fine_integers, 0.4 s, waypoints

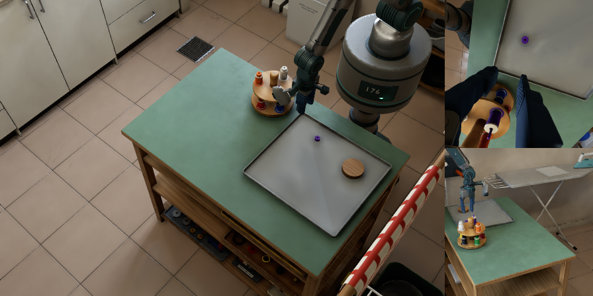R 396 -278 955, 0 0 -100, 92 -40 0, 40. Base. Camera 1568 -210 2331, -55 -18 -81, -26 96 -4
39553,-27751,95460,26254,17243,-68,3953,0,0,0

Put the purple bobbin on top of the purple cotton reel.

43438,-20441,89912,26266,17249,-2,4252,5,0,1
